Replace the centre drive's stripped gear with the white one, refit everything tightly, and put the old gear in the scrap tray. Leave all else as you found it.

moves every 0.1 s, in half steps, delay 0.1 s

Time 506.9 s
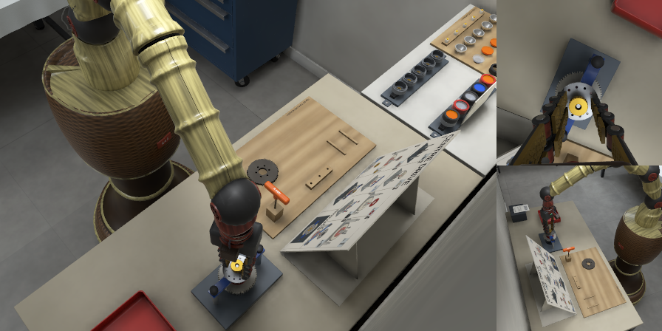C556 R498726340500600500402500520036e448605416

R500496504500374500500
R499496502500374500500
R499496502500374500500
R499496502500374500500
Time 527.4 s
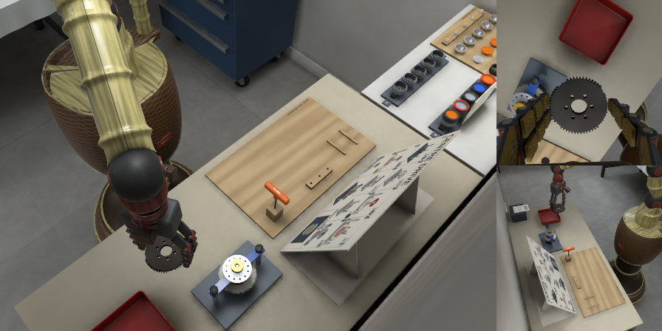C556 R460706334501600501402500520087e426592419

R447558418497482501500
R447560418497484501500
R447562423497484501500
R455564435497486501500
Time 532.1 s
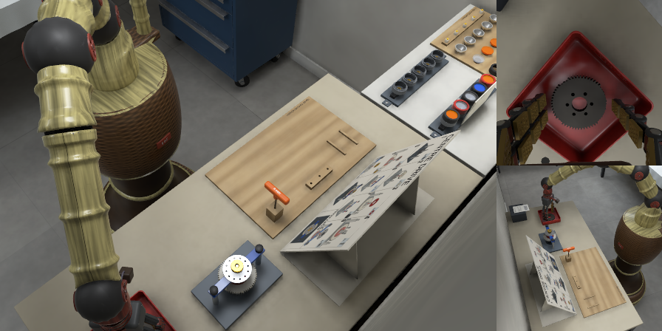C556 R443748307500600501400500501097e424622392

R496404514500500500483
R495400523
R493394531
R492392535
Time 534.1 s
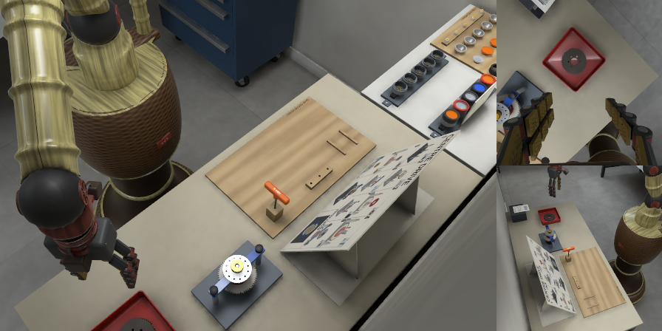C556 R439692321500600500400500501080e418590418

hold
hold
hold
hold
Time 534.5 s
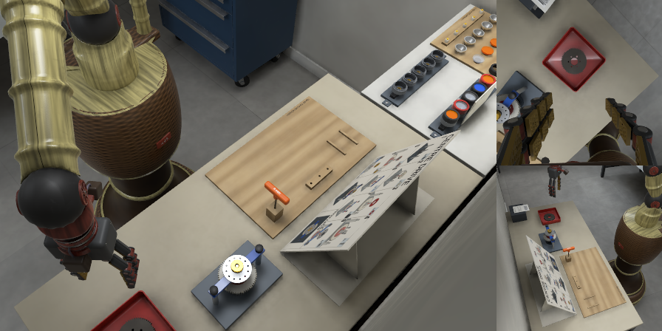C556 R439692321500600500400500501080e418590418

done
